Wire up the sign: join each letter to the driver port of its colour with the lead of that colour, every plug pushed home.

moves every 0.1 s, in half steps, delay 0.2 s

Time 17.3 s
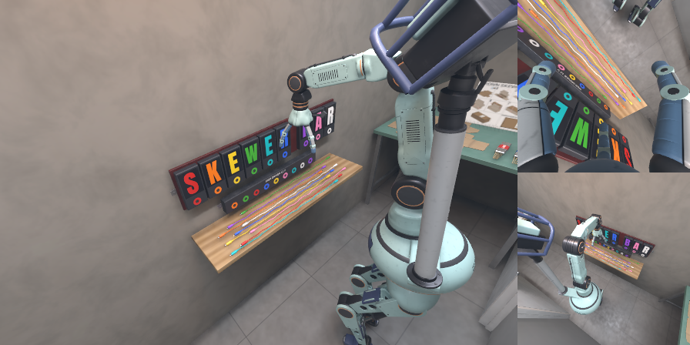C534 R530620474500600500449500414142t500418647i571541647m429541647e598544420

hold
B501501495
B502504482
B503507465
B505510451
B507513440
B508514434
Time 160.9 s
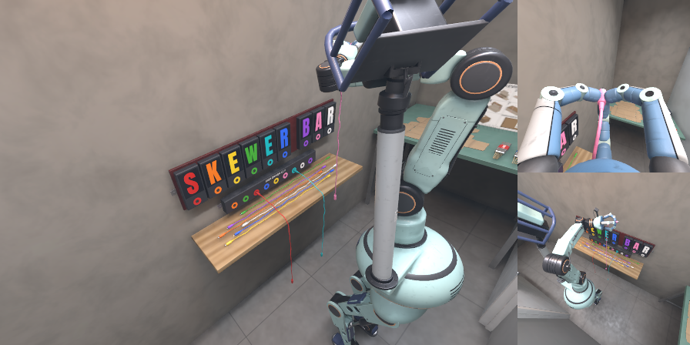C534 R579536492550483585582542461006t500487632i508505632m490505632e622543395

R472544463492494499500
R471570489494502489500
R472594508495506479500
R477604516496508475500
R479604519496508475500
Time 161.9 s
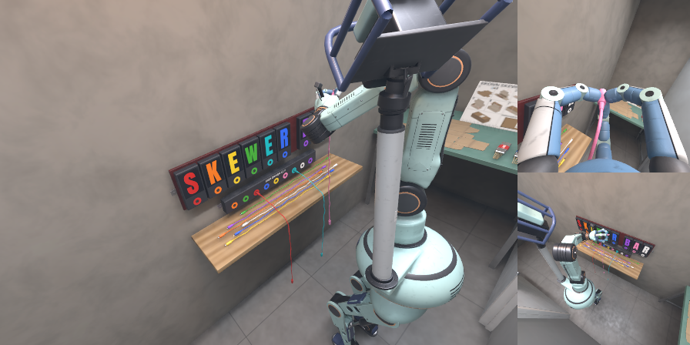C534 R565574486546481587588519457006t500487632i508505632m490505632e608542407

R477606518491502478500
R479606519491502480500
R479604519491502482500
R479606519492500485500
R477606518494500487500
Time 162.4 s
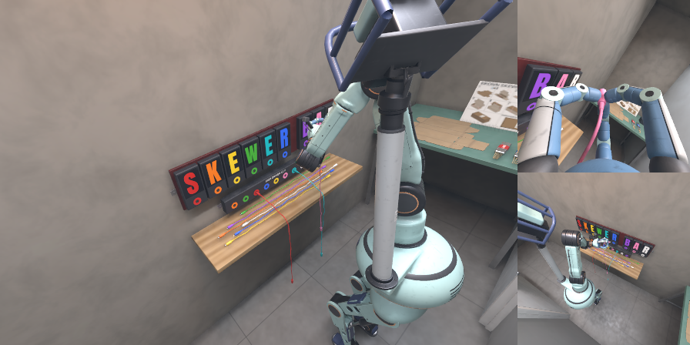C534 R559607492543477587589494454006t500487632i508505632m490505632e579547419

R477604518496500489500t500520485i476486476m525486476
R478604521495500493500t500521482i474485472m527485472
R479602519496500497500
R481592517
R486570512t500520484i476486474m525485474
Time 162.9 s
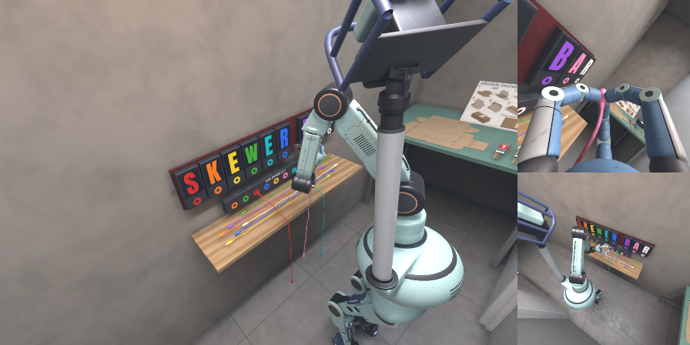C534 R553636497541476588587483454006t500487632i508505632m491505633e551565434

R491544507i475486473m526485473
R497520504i476486474m525485474
R500506502t500517487i479488479m522487479
Rt500516488i480489481m520488481
hold
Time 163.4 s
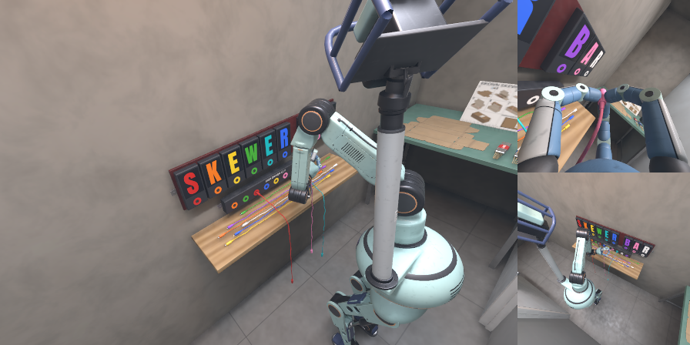C534 R550650499541476588587483454006t500487633i508505632m491505633e540579441

hold
hold
hold
R498504500499496496500
R496510501497490491500t500518486i478487477m523486477
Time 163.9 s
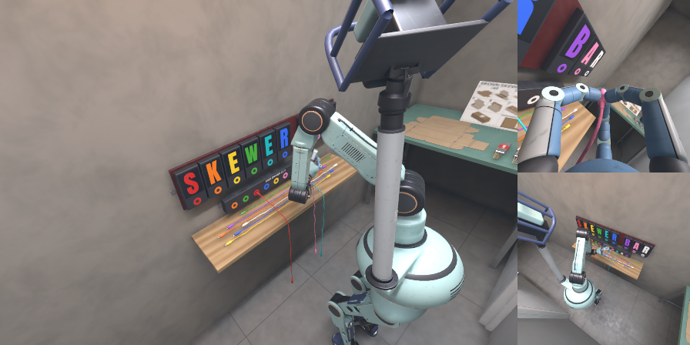C534 R550650499541476588587483455006t500487633i508505632m491505633e540579441

R493518505494484489500t500519485i477486476m524486476
R493524507490480484500
R490530509489476482500
R486534510487474480500
R486536510487472482500
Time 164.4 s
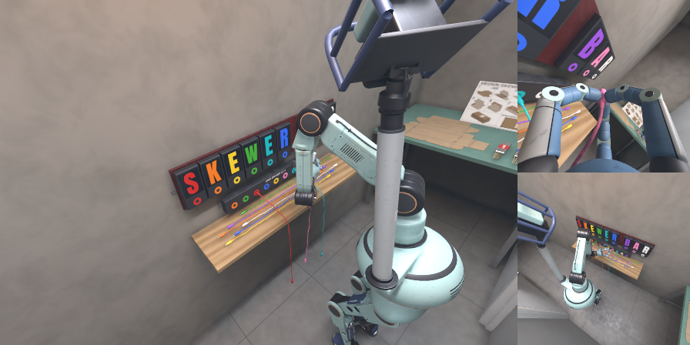C534 R548655501527478594590471468006t500487633i508505632m491505633e539581442

R486538510485472483500
R484538511485472483500t500521482i475485471m526484471
R482542511486470486500t500520484i476486474m525485474
R482546511486470487500t500522481i474485469m527484469
R482548513486470487500t500524479i472484465m529483465
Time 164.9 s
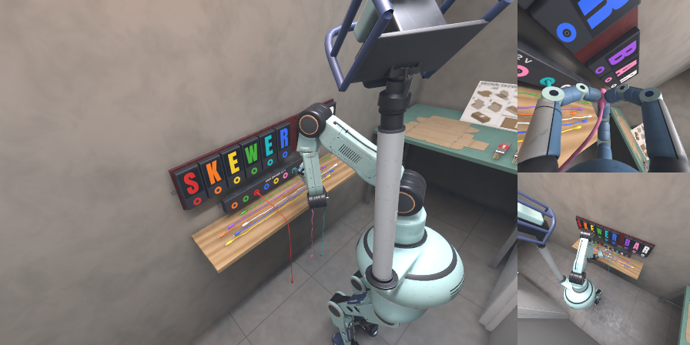C534 R543664503501487599589455493006t500487633i508505632m491505633e539585448

R479550515486470489500t500525477i471483463m530482462
R479552517485470493500
R479554517487468496500
R479554517488468496500
R477556516490470496500
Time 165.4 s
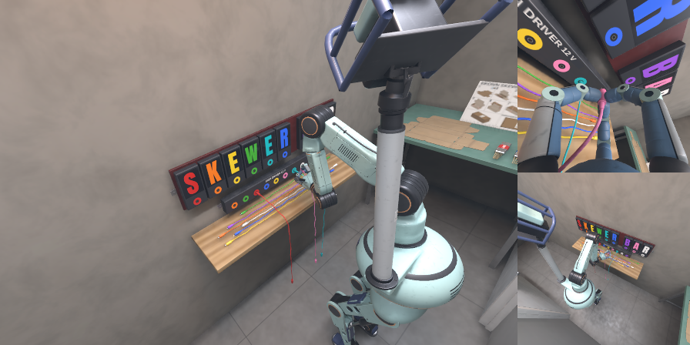C534 R536680508470502595581447526006t500487633i508505632m491505633e544592459

R477554518492470499500
R476550520494470501500
R476546520495472503500
R475536526498480502500
R475520530500488500500
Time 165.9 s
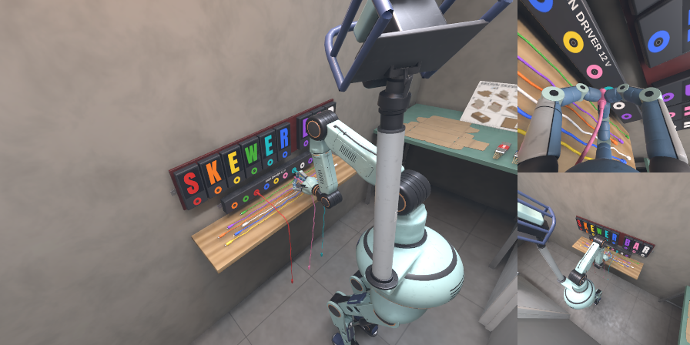C534 R529694512445509583570449551006t500487633i508505632m491505633e552602472

R477508527500492500500
R485502520t500524478i472484466m529483465
R492500511t500521482i475485472m526484471
Rt500519484i477487476m524485475
hold
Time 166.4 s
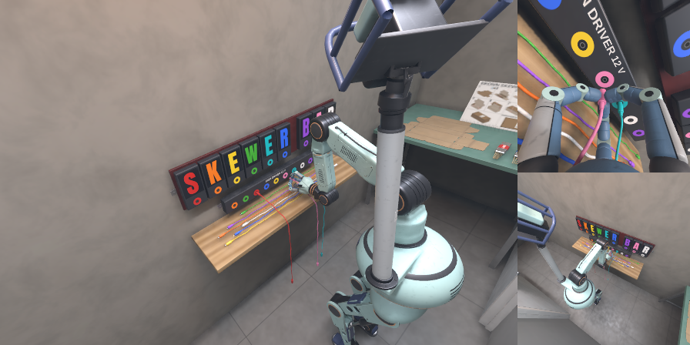C534 R524699518438509578565450557006t500487633i508505632m491505633e556606477

Rt500519485
hold
hold
hold
hold
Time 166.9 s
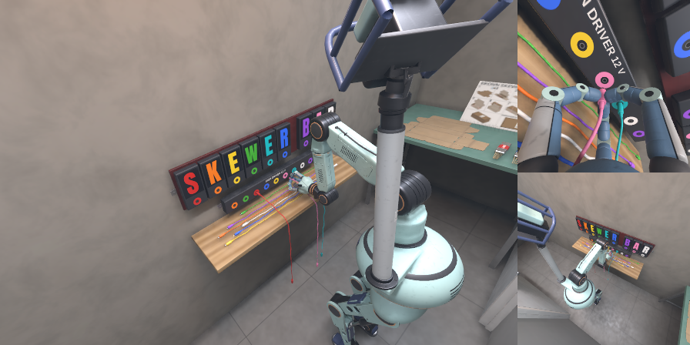C534 R523698518438509578565450557006t500487633i508505632m491505633e556606477

hold
hold
hold
hold
hold
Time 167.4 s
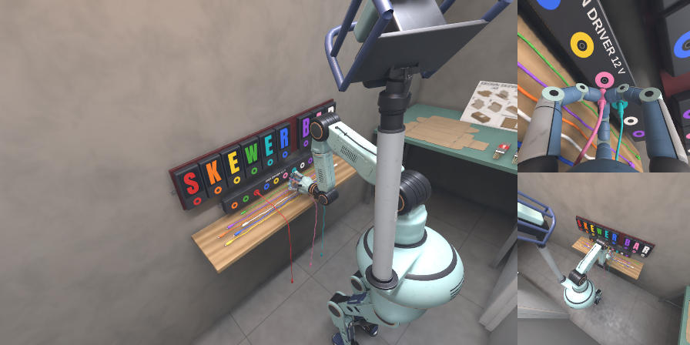C534 R523698518438509578565450557006t500487633i508505632m491505633e556606477

hold
hold
hold
hold
hold
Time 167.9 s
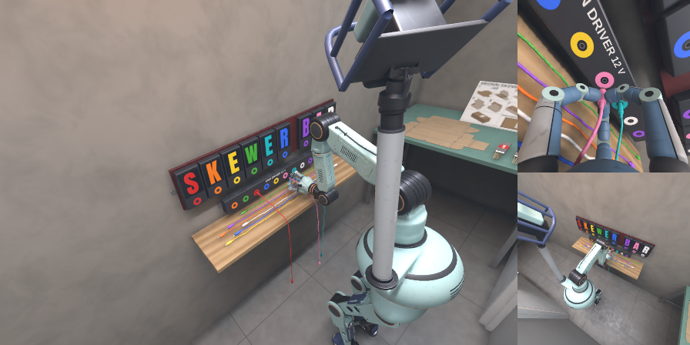C534 R523698518438509578565450557006t500487633i508505632m491505633e556606477

hold
hold
hold
hold
hold
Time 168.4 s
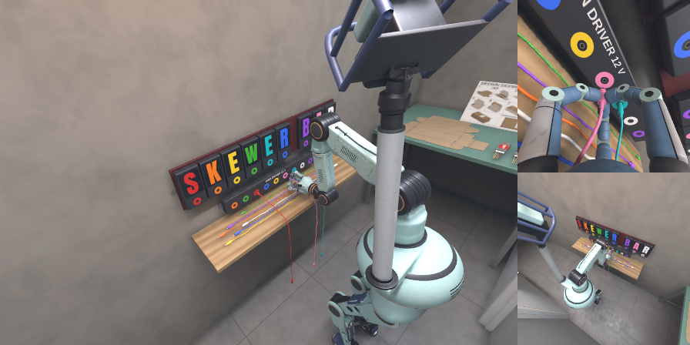C534 R523698518438509578565450557006t500487633i508505632m491505633e556606477

hold
hold
hold
hold
hold
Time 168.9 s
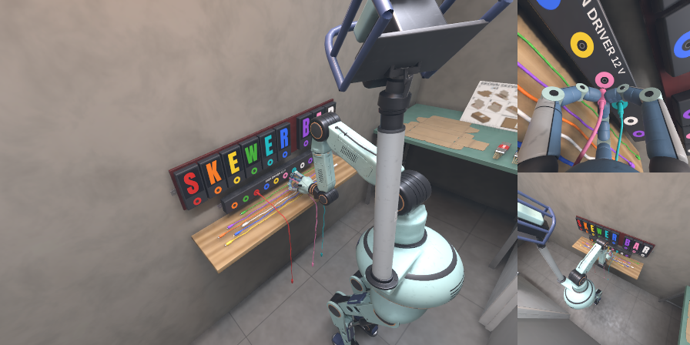C534 R523698518438509578565450557006t500487633i508505632m491505633e556606477

hold
hold
hold
hold
R495500505502502502500
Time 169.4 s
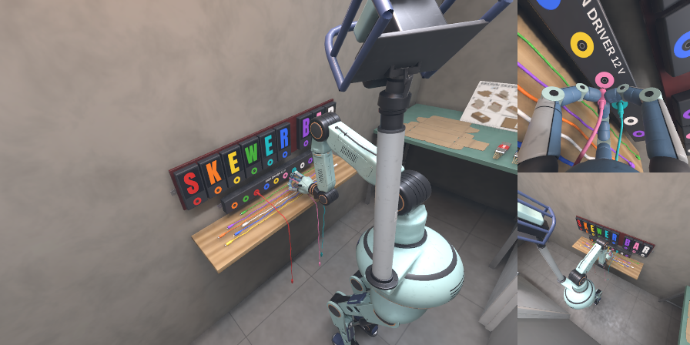C534 R523698518438509578565450557006t500487633i508505632m491505633e556606477

R489500514
R484500522504502503500
R482500525504502503500
R482502523
R483500519
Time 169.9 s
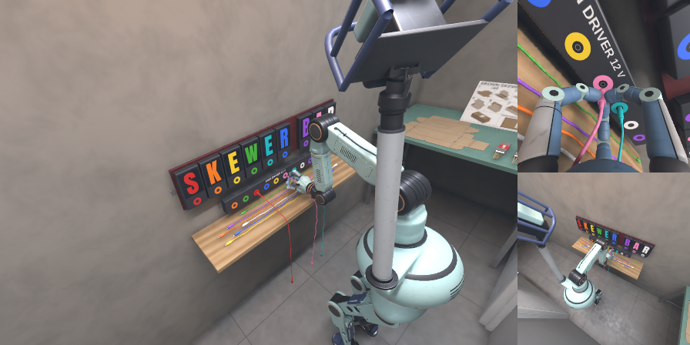C534 R521698522439506579567450555006t500487633i508505632m491505633e555607476

R485500518
R482500521t500521482i475485473m526484471
R482500521t500523480i473484469m528483467
R487500518t500525477i471483464m530483463
R487500518t500525478m530483464
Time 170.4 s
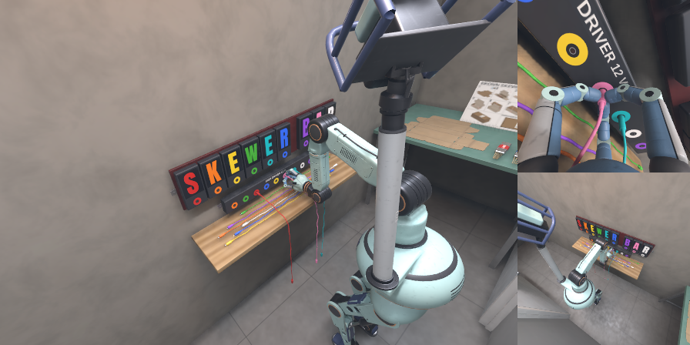C534 R518698525439506579567450555006t500487632i508505632m490505632e554608476

hold
R487500518
hold
hold
hold
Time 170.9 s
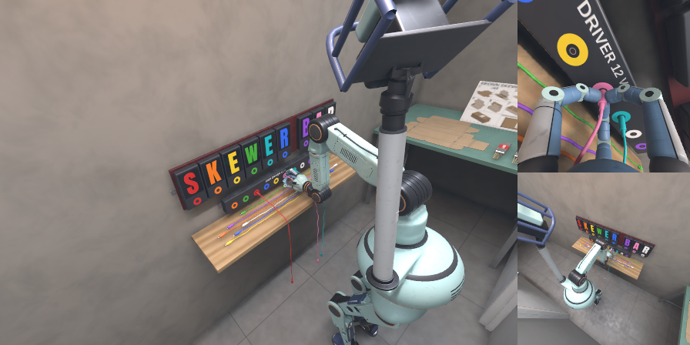C534 R518698526439506579567450555006t500487632i509505632m490506632e554607476

hold
hold
hold
hold
hold
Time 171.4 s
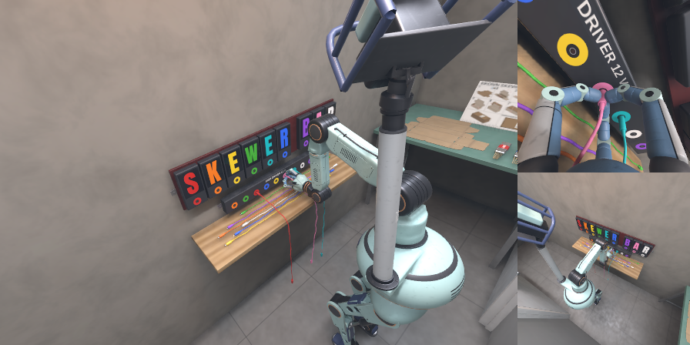C534 R518698526439506579567450555006t500487632i509505632m490506632e554607476

hold
hold
hold
hold
hold
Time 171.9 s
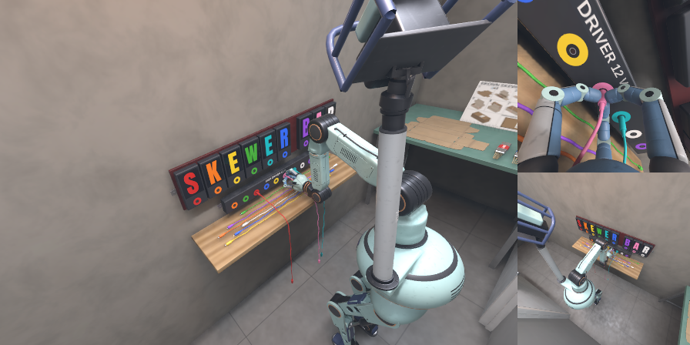C534 R518698526439506579567450555006t500487632i508505632m490506632e554607476

hold
hold
hold
hold
hold
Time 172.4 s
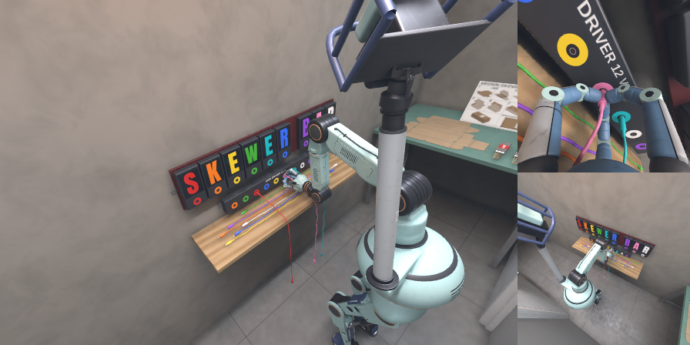C534 R518698526439506579567450555006t500487632i508505632m490506632e554607476

hold
R494500509
R502500500
R502500498
hold
